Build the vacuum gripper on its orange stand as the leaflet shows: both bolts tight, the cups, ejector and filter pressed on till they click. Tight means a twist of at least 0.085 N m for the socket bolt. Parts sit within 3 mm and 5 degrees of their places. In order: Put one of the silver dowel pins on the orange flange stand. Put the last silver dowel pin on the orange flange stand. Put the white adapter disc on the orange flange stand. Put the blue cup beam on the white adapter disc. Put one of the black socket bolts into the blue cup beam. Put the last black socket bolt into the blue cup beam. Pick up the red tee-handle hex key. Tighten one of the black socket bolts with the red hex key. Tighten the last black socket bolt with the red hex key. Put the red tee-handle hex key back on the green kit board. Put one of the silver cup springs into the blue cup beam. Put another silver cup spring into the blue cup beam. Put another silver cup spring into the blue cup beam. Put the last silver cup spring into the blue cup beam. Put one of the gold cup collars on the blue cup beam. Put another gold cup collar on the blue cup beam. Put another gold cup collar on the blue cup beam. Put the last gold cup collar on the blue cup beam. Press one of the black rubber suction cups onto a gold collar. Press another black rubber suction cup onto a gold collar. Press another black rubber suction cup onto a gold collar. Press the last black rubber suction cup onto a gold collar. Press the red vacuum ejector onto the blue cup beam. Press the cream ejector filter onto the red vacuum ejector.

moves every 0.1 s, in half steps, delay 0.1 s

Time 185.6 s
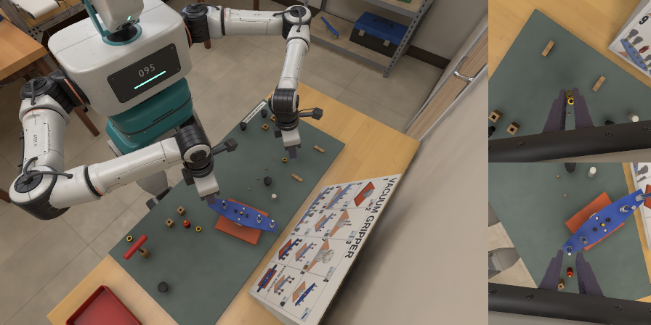C558 R476681335500600500536500407026e405619309 L542698382521598501508500400014e541626455

R420522446500524500500 L470466400500520500500
R423530447500522502506e418510481 L468466403500520500500
R432536454500520502500 L468466403498522500500
R447538463500516500500 L470466402498522498500
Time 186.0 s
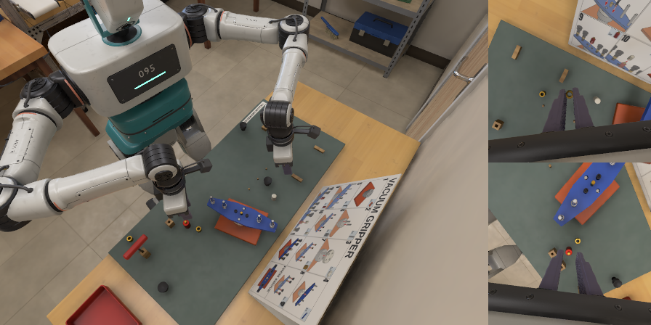C558 R460685323500600500520500402026e387620303 L535690361521598500493501400014e537622435

R471536480 L470466402498520498500
R490524494500502502500 L468466403498520498500
R500512498 L470466402498522500500
L470468402498522500500
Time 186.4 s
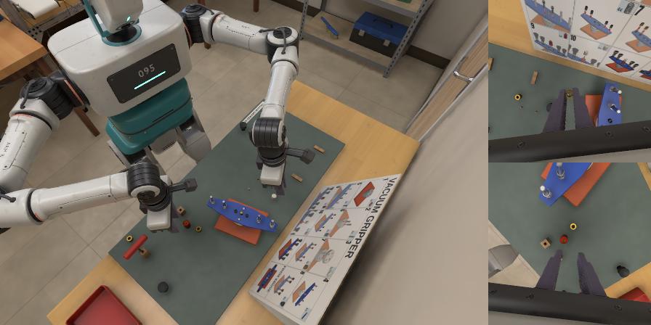C558 R452692318500600500513500401032e379624302 L529683339520598496477501403014e526619416

L471472404498520498500
L476486421497516497500
L488510456
L498522484500504498500
